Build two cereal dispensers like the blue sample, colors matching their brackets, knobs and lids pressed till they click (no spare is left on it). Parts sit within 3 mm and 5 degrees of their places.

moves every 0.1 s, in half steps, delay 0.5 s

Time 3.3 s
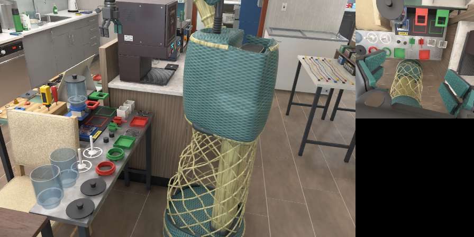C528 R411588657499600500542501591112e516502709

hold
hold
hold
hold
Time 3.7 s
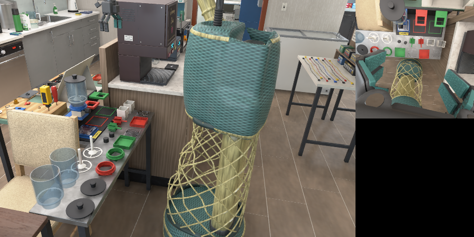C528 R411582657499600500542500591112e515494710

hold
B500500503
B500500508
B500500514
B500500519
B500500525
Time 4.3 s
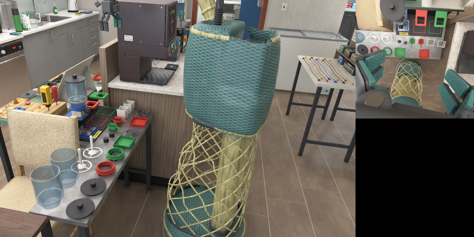C528 R411581657499600500542501591112e515493709

B500500531
B500500537
R498500496 B500500542
B500500547
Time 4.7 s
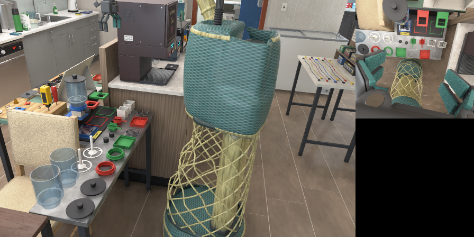C528 R410581654499600500540501592112e513493709

B500500551
R501498497 B500500556
B500500560
B500500564
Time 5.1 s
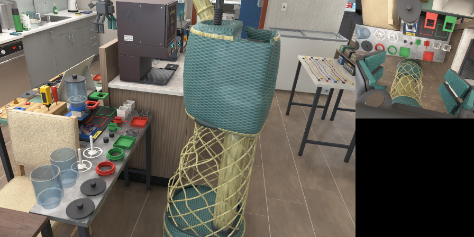C528 R407581640499600500532501595112e504493704

B500500568
B500500572
B500500575
B500500578
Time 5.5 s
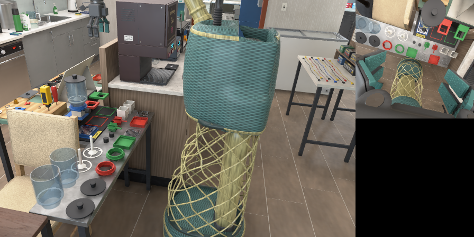C528 R403581616499600500517501599112e490493693

B500500580
R501500497 B500500582
B500500584
B500500586
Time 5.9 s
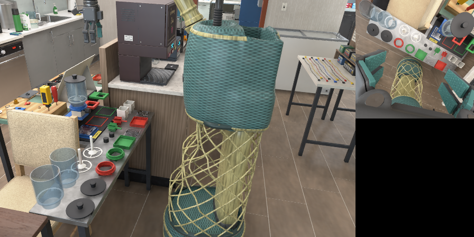C528 R405581583499600499497501600112e475493677

B500500587
B500500587
B500500587
B500500587
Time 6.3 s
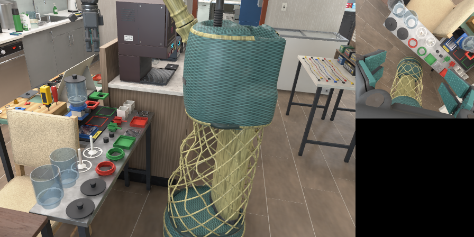C528 R416581547499600499473500596112e461493654

B500500587
B500500586
B500500584
B500500582
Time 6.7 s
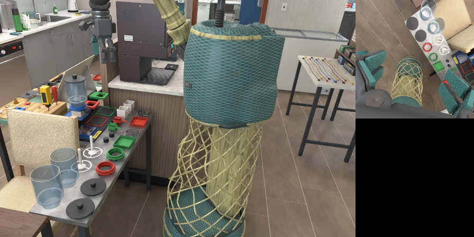C528 R434581515500600499452500588112e453493627

B500500580
B500500578
B500500574
B500500572
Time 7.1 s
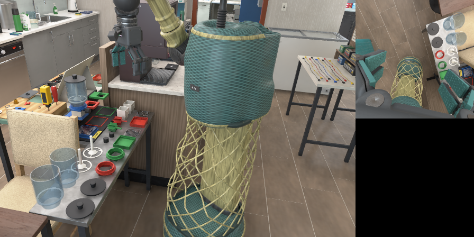C528 R466581482500600499429500570112e452493598

B500500568
B500500564
B500500560
B500500556
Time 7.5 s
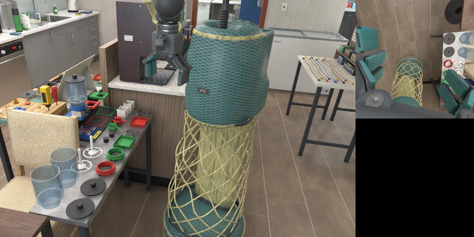C528 R495581464500600499416500554112e458493572

R499498503 B500500552
B500500546
R498500501 B500500541
B500500536
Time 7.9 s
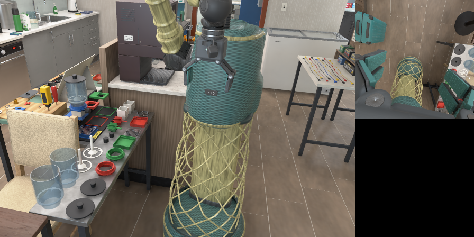C528 R531581453500600499406500533112e468493551

B500500530
B500500525
R498498501 B500500520
B500500514
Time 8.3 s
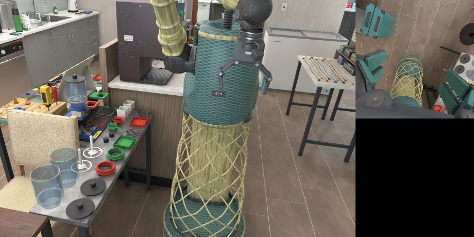C528 R555581450500600499402500518112e478492537

R498500501 B500500507
R498500501 B502500502
B508500500
B518500500
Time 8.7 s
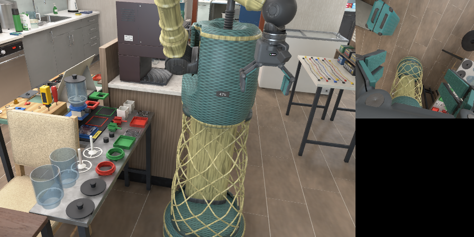C528 R569581450500600499400500509112e485493530

B529500500
B538500500
B547500500
B554500500
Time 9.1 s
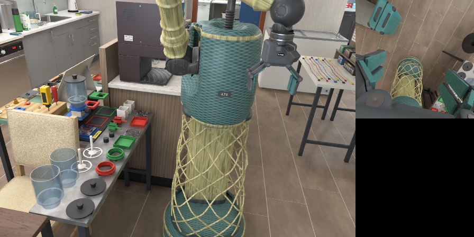C528 R574581450500600499400500506112e487492527

B559500500
B562500500
B563500501
B563500501
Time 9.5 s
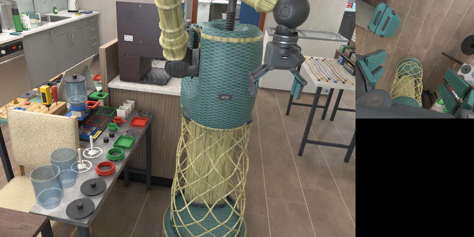C528 R574581438500600499400501505112e486492516

B560500500
B554500500
B547500501
B539500501
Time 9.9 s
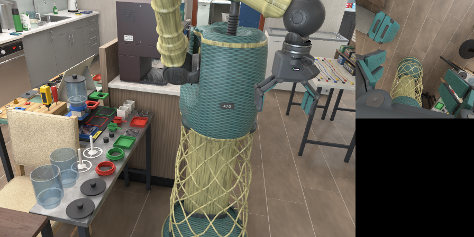C528 R572581414501600499400501505112e485492491

B530500500
B519500500
B508500500
B502500497
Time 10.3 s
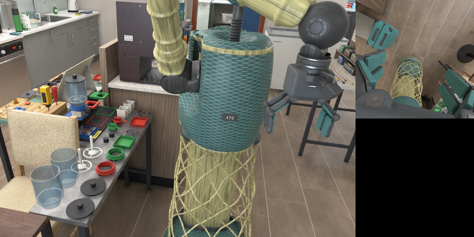C528 R571582388501600499400501505112e484493466

B500500491
B499500483
B499500477
R497500499 B500500470
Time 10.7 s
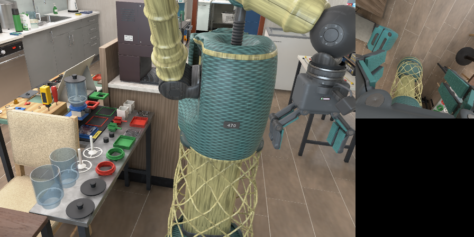C528 R571582375501600500400501505112e483493453

B500500464
R498498501 B499500458
R498500501 B499500452
B500500446
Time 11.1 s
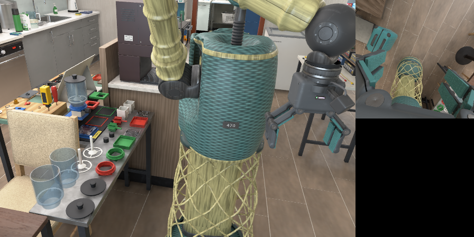C528 R567581375500600499400500508112e481492454

B500500441
B500500437
B500500432
R499498503 B500500428
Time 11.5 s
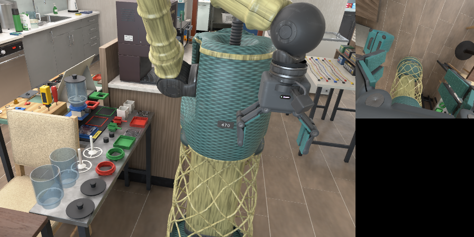C528 R550581375500600499402500518112e473493463

B500500424
B500500421
B500500419
B500500417
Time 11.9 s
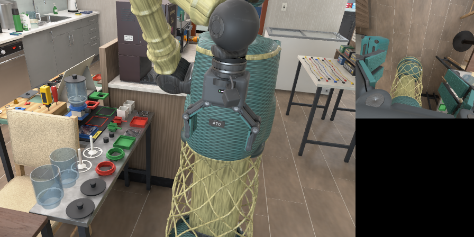C528 R522581379500600499406501535112e462493479

B500500415
R500500500 B500500414
B500500414
B500500414
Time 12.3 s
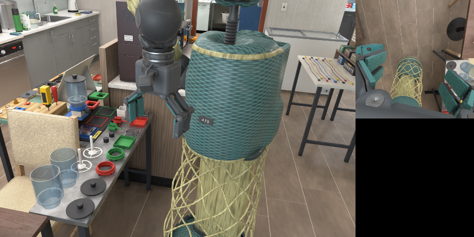C528 R493581389500600499415501552112e452492502

B500500415
B500500417
B500500418
B500500420
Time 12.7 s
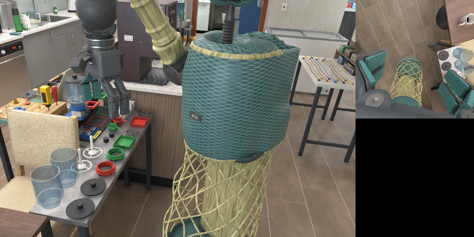C528 R455581413500600499433501574112e447493529

B500500423
B500500426
B500500430
B500500434
